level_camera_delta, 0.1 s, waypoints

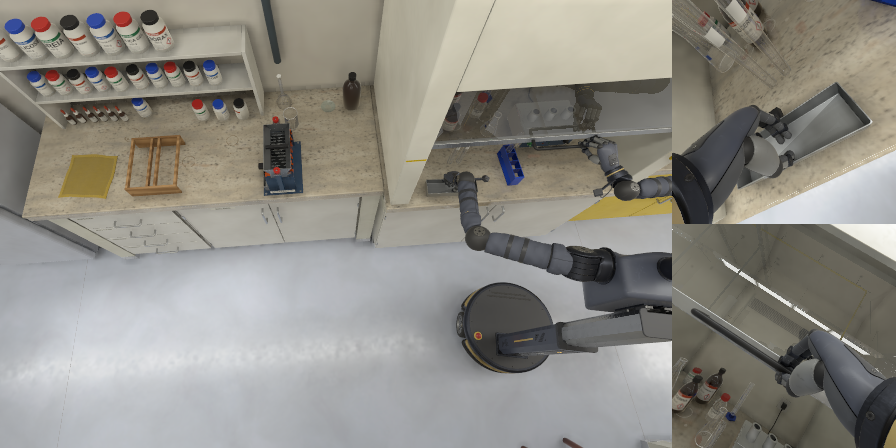R 915 1217 778, -34 53 78, -20 -85 49, 0, tips 14 40 123, 21 52 126, 4 47 121, -12 47 122, -28 49 109. L 554 1652 815, 1 98 -19, 8 -19 -98, 19, tips 15 -33 123, 24 -67 126, 7 -66 126, -10 -40 66, -22 -39 60. Base. Camera 1690, -1 93 36, 100 1 0

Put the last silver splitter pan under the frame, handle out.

R497499498501500499500t502528486i498478490m500499499r500500500l500500500 L499482501499501500516t500514503i500500500m500497500r500500501l501500500 B500500500
